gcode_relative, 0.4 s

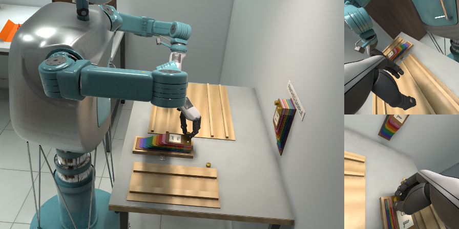R 450 -84 62, 1 0 -100, 72 -69 1, 9, tips 15 32 124, 24 58 125, 6 55 124. L 375 166 98, 0 0 -100, -1 100 0, 65, tips 15 -7 124, 21 -86 125, 4 -86 125. Base. Camera 390 -1080 808, 0 83 -56, 100 5 7

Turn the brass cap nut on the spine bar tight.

T1 G91 G1 X0.0 Y1.1 Z-0.2 A0.0 B0.3 C45.8 S18.3
T1 M100 (thumb) -0.2 -5.8 -0.1
T1 M100 (index) 0.0 5.1 0.0
T1 M100 (middle) 0.0 7.3 0.6
T2 G91 G1 X0.0 Y0.0 Z0.0 A0.0 B0.0 C0.0 S65.0
